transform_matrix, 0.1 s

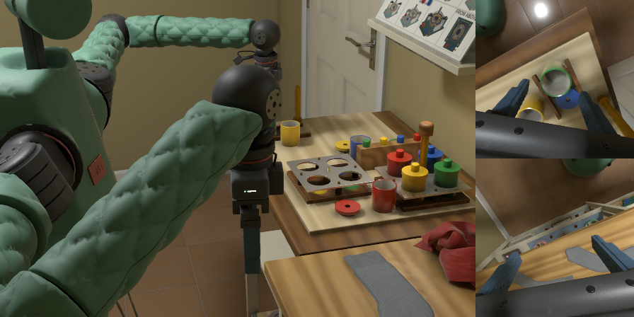R 448 -423 1125, 0 0 -100, 0 100 0, 110. L 521 594 951, 0 -1 -100, 48 88 -1, 77. Base. Camera 436 -1180 1603, 0 91 -42, 100 -1 -4
right matrix: -1.000 0.000 -0.002 0.448 0.000 1.000 -0.002 -0.423 0.002 -0.002 -1.000 1.125; gripper: 0.110
left matrix: -0.878 0.478 -0.001 0.521 0.478 0.878 -0.009 0.594 -0.003 -0.008 -1.000 0.951; gripper: 0.077
base: 0.000 0.000 0.000

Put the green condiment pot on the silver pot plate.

right matrix: -1.000 0.000 -0.002 0.447 0.000 1.000 -0.001 -0.423 0.002 -0.001 -1.000 1.125
left matrix: -0.877 0.480 -0.001 0.521 0.480 0.877 -0.009 0.595 -0.004 -0.008 -1.000 0.931
